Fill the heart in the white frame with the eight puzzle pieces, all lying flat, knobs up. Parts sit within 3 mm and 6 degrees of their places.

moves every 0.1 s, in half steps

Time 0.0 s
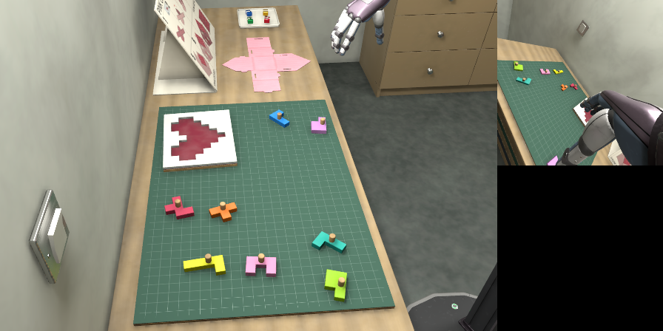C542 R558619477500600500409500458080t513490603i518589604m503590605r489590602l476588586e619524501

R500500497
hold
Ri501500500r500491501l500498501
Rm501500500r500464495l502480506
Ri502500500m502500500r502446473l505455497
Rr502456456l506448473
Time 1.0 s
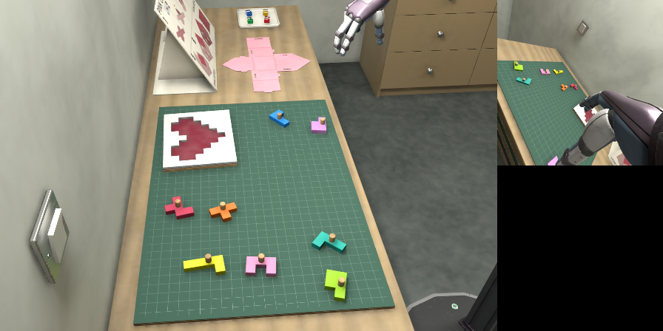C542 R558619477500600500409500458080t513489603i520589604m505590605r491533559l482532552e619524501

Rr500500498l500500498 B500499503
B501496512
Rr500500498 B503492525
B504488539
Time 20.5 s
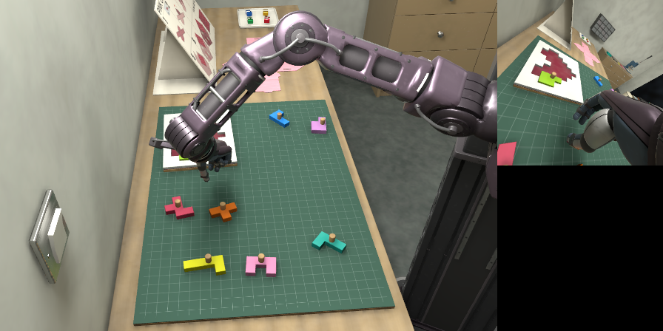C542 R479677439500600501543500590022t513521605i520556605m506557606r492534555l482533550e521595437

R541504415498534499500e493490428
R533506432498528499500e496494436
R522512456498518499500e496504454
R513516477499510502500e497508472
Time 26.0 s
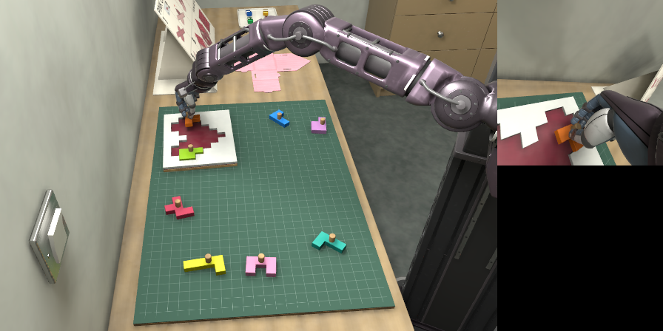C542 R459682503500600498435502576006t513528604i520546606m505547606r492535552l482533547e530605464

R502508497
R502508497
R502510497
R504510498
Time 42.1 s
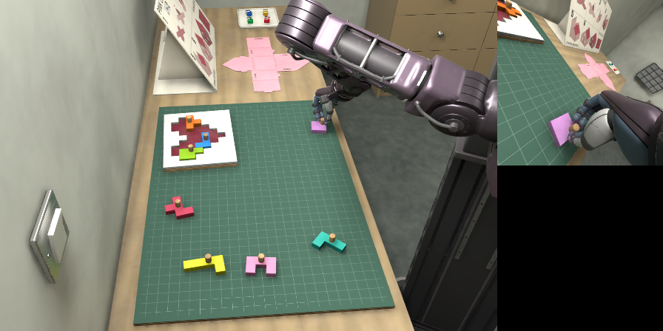C542 R548686504500600500459500591014t513526605i520554605m506553606r492534555l482533550e525597451

Rt500505500i500495500m500494500
Rt500505500i500495500m500494500
Rt500505500i500495500m500496500
Rt500500499i500494500m499500499
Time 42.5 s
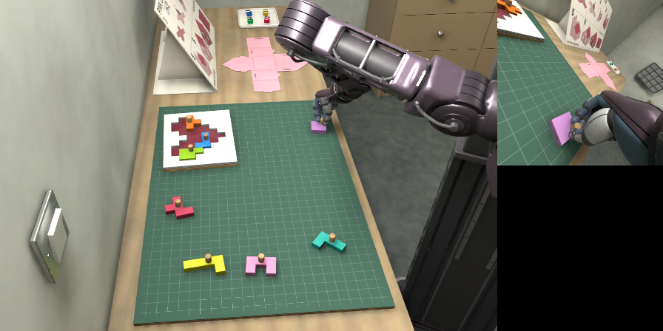C542 R548687504500600500459500591007t513529605i520548606m506549607r492534555l482533550e525598452

Ri499494500
Rt500508498i499498499m499494498l501500499
Rr500500498l501501498
R501490498m500495499
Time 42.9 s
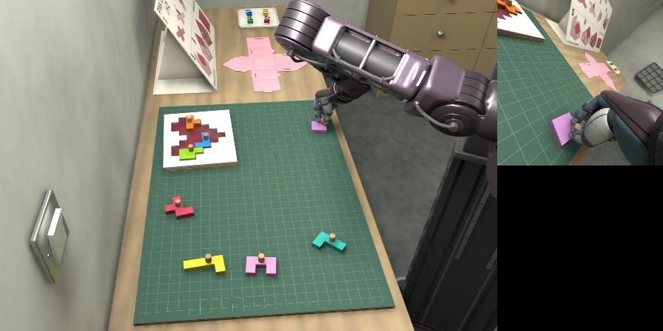C542 R548687504500600500459500591005t512529605i520546606m505548606r492534555l482533549e525598452

R501472498t501507498r500500498l500500498
R490452497r500500498l500500498
R468438495500498500500i499498499
R437444496500496500500
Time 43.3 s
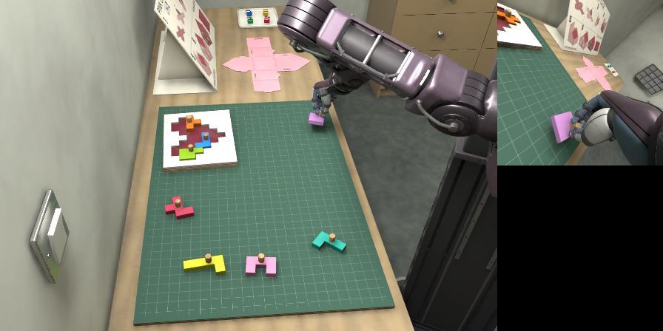C542 R545679504500600500459500591005t513530605i520547606m505548606r492534552l482533547e527589448

R406464497500494500500
R383482497500492500500
R374494496500492500500
R374498496502492501500
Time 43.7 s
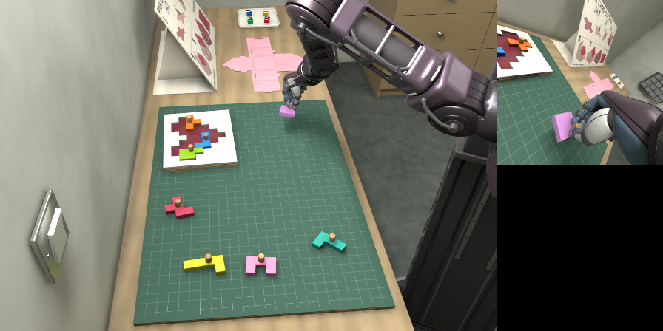C542 R524675503501600500455501589005t513530605i520547605m505548606r492534552l482533547e529580441

R374500496502492501500t499505499
R374498496500492503500
R376498497499492502500
R376498497500492500500
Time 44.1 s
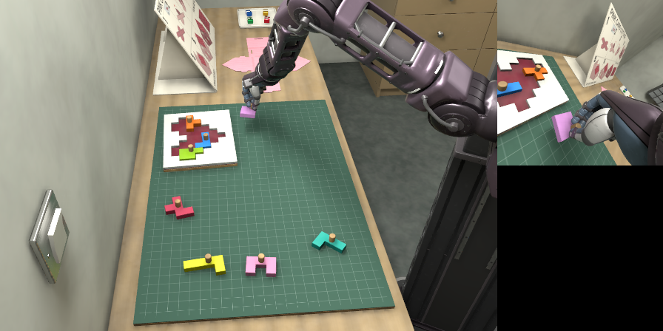C542 R498675503500600500450500587005t513530605i520547605m505547606r492534552l482533547e530580444

R376500497500492500500
R374498496502492501500
R376498497502492501500
R383500497502492501500
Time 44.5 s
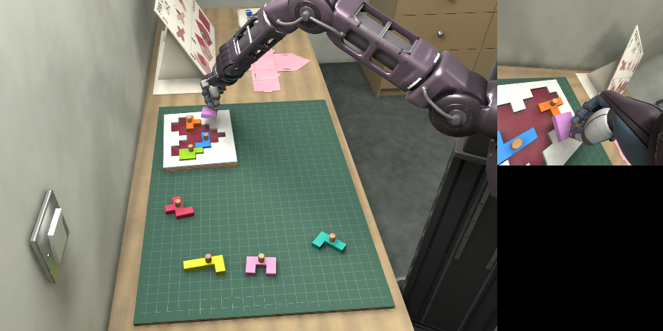C542 R473674503501600500445500584005t513530605i520547605m505547606r492534552l482533547e531588456

R396504497500494503500
R421510497500496503500
R450518496502496501500
R474518498
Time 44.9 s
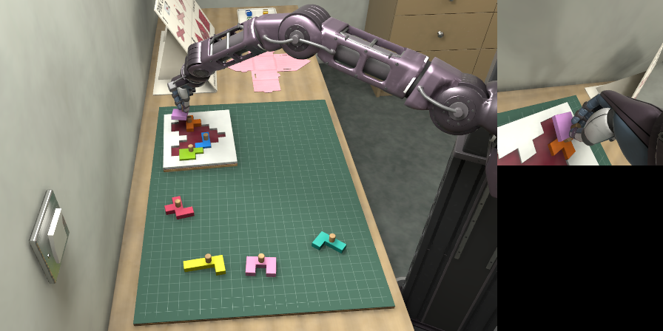C542 R456676503500600500443500582005t513530605i520547605m505547606r492534552l482533547e527605460

hold
R500500497
hold
hold
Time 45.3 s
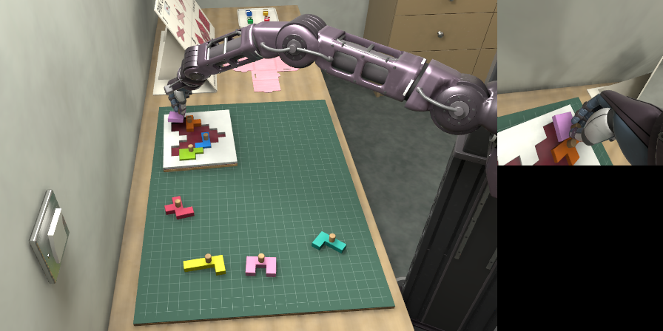C542 R454678503500600500442500582004t513530605i520547605m505547606r492534552l482533547e526608459

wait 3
R505498497
hold
hold
R502498497
hold
hold
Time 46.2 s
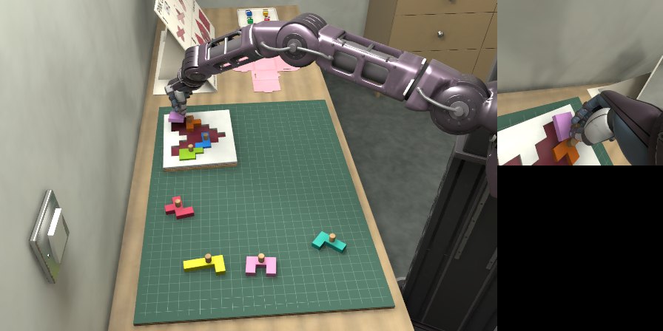C542 R454678502500600500442500582004t513530605i520547605m505547606r492534552l482533547e527607460

R502502497501494498500
R501508496501490496500
R501510496501488496500
R501512496502488497500
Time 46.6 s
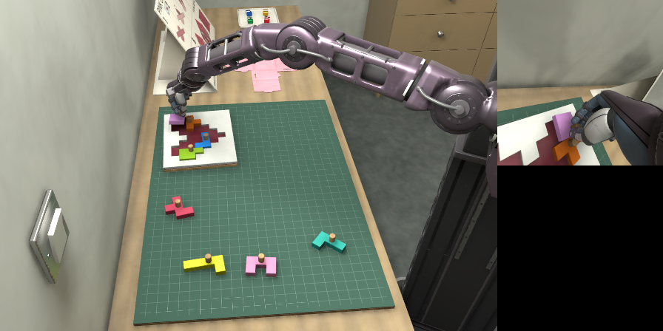C542 R454679502502600501437501578004t513530605i520547605m505547606r492534552l482533547e526609460

R501510496502486497500
R502510494504488495500
R502508494502492497500
R502510497
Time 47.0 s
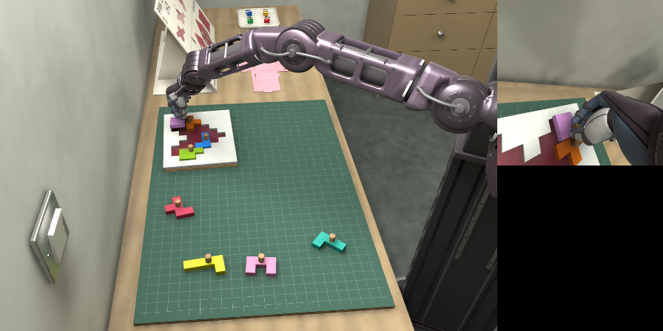C542 R454682502505600503432501573004t513530605i520547605m505547606r492534552l482533547e526611460

R504508498
R505508497
R505506497
R502508497
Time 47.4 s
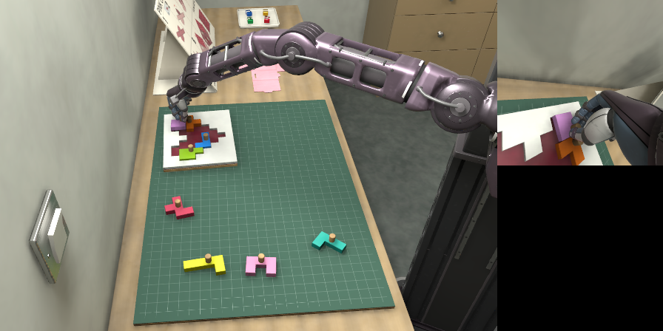C542 R454684502505600503432501573004t513530605i520547605m505547606r492534552l482533547e526612460

R502510497
R502510497
R504506495
R504504495
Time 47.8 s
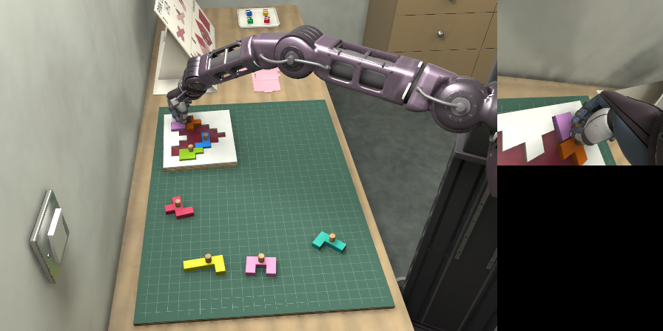C542 R454685502504600503432501573004t513530605i520547605m505547606r492534552l482533547e526614460

hold
hold
R504500495i500499500
R504498495t500502499m500499499
Rt500499500i500501500m500501500
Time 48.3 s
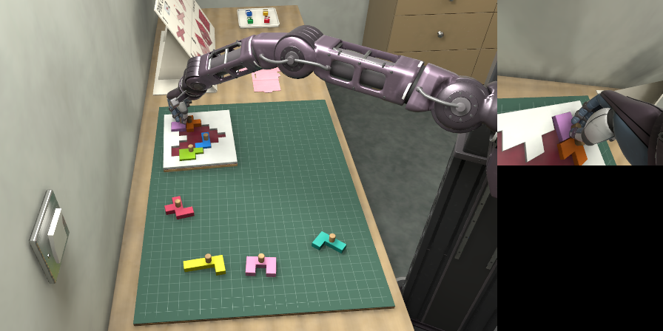C542 R454685502504600503432501573004t513530605i520547605m505547606r492534552l482533547e526614460

R502498497t500497500i500503500m500503500
R502494497t500495500i500505500m500505500
R504488495t500491500i500510500m500510500r500500501l500500501
R504476495498500503500t500493500i500507500m500508500r500500502
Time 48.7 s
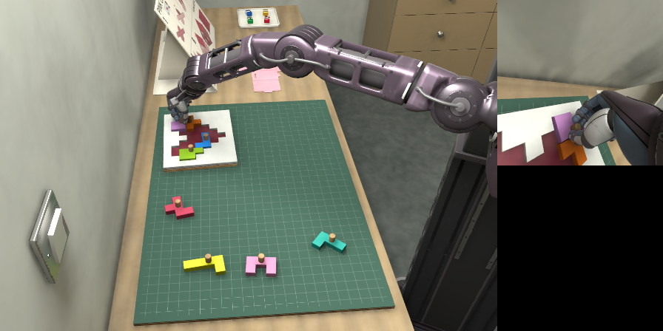C542 R454685502505600503432501573015t513525605i520552605m505553606r492534552l482533547e526613460

R504464498496500505500t500496500m500504500
R504462498497500508500t500500499m500501499l500500501
R504468498498500506500r499500502l500500501
R504482495l500500501
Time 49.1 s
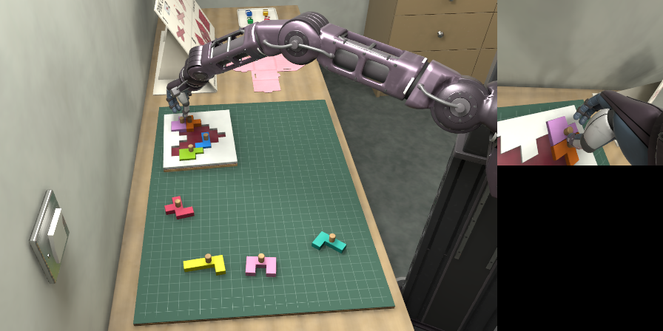C542 R454678502501600501432500573022t513522604i520557605m505557605r492534554l482533548e528607462

R502492497499500502500l500500501
R502498497l500500501
hold
hold
